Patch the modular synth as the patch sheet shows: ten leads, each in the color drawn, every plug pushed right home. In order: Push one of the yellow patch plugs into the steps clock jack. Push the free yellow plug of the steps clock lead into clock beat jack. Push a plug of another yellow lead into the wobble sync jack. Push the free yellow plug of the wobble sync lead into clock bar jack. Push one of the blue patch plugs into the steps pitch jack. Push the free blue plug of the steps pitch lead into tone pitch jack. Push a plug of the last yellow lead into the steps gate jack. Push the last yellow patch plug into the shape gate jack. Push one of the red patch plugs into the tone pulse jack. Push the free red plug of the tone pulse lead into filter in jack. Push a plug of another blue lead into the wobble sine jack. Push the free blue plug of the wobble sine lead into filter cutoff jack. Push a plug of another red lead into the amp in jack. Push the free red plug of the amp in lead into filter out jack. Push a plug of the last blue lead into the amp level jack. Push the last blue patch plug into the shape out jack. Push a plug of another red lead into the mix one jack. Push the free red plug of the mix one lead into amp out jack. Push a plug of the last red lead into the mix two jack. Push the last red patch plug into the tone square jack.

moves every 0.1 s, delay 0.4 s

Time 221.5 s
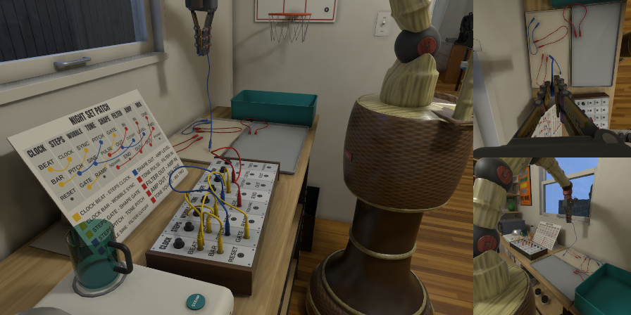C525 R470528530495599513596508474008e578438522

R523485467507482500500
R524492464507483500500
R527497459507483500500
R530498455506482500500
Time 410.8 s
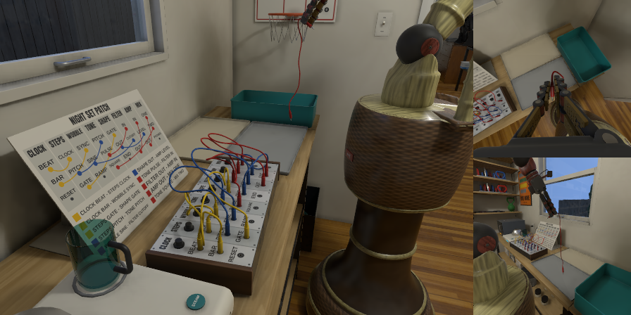C525 R557508540463587534568500574008e684426524

hold
hold
hold
hold
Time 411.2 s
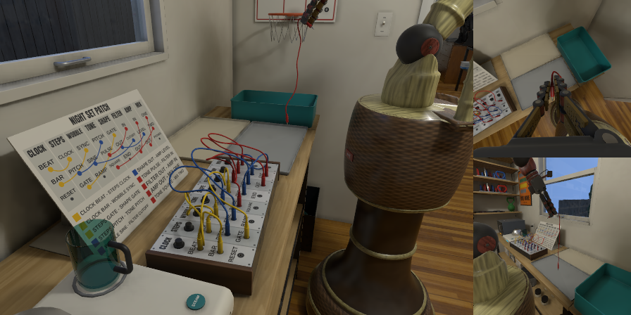C525 R557508540463587534568500574008e684426524

hold
hold
hold
hold
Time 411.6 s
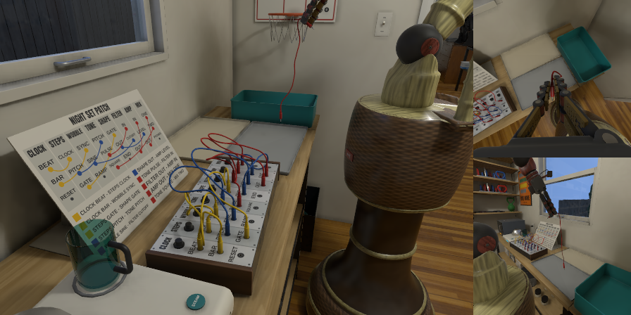C525 R557508540463587534568500574008e684426524

hold
hold
hold
hold
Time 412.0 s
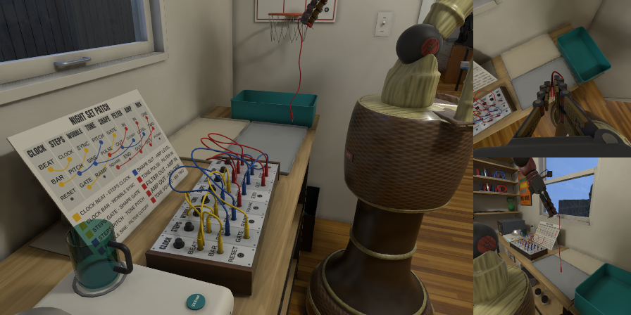C525 R557508540463587534568500574008e684426524

hold
hold
hold
hold
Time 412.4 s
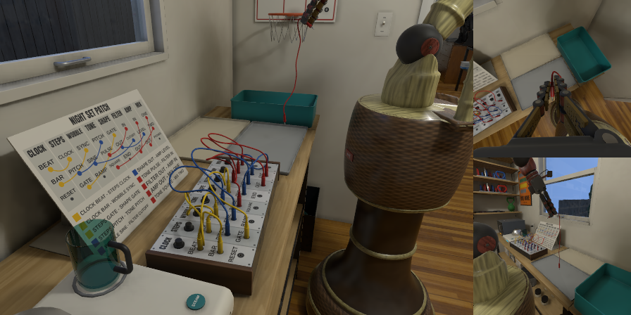C525 R557508540463587534568500574008e684426524

hold
hold
hold
hold
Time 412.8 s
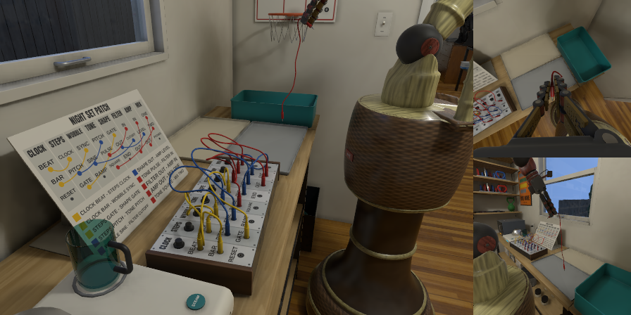C525 R557508540463587534568500574008e684426524

hold
hold
hold
hold
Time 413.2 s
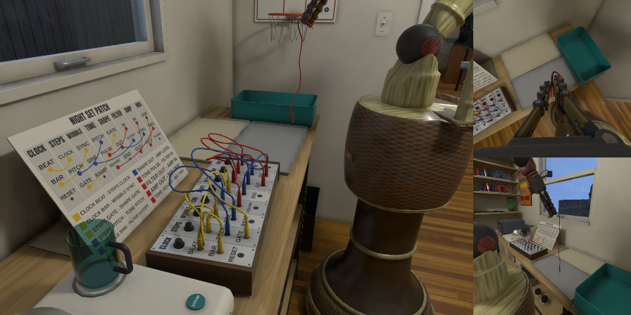C525 R557508540463587534568500574008e684426524

hold
hold
hold
hold
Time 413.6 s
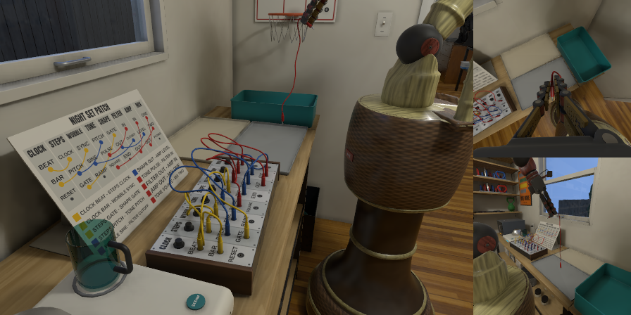C525 R557508540463587534568500574008e684426524

hold
hold
hold
hold
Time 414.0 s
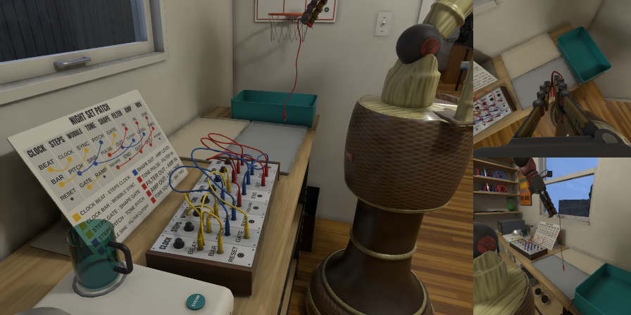C525 R557508540463587534568500574008e684426524

hold
hold
hold
hold
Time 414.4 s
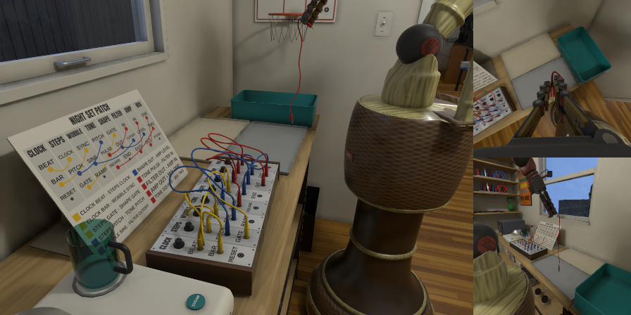C525 R557508540463587534568500574008e684426524

hold
hold
hold
hold
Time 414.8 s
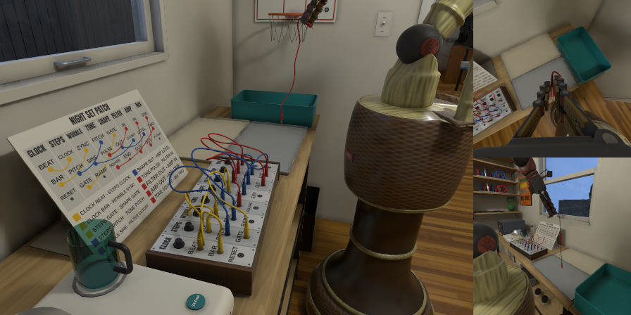C525 R557508540463587534568500574008e684426524

hold
hold
hold
hold
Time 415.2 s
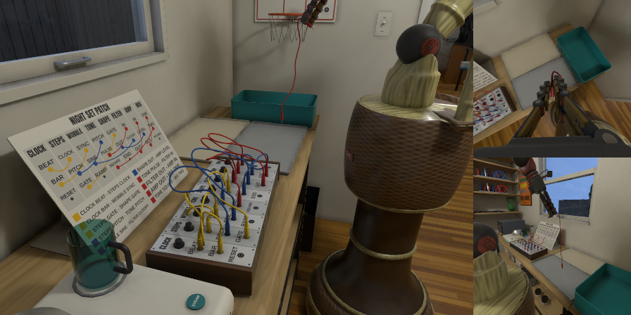C525 R557508540463587534568500574008e684426524

hold
hold
hold
hold
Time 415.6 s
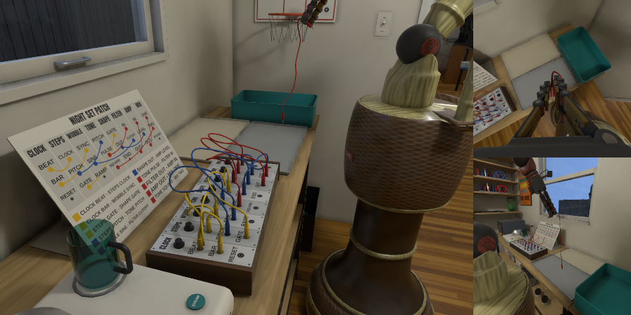C525 R557508540463587534568500574008e684426524

hold
hold
hold
hold
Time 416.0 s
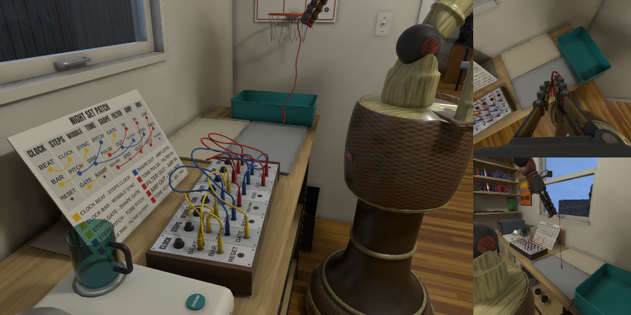C525 R557508540463587534568500574008e684426524

hold
hold
hold
R500503499
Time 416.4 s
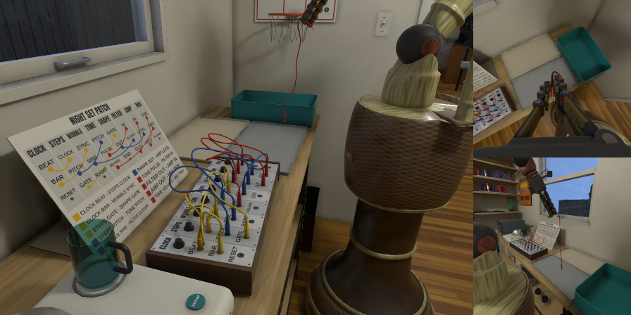C525 R557508540463587534568500574008e684426524

R499510497
R497526491
R494538484
R489542470
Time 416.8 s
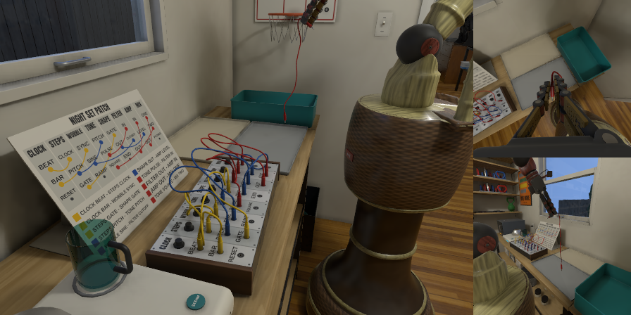C525 R557508540463587534568500574008e684426524

R484538457500499501500
R480532447502496505500
R478527443505494510500
R478524442508491517500
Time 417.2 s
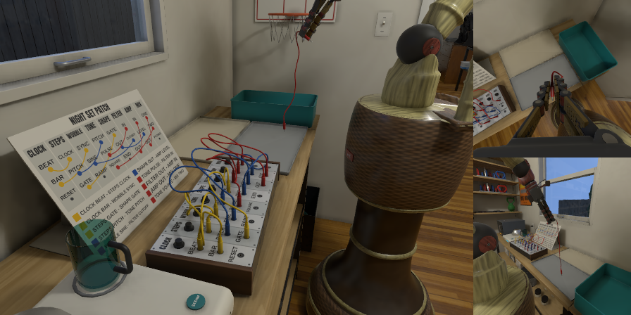C525 R554522533463586535568500573008e675425527

R478524443510488522500
R477527445511486524500
R475531448511486524500
R473538453512486524500
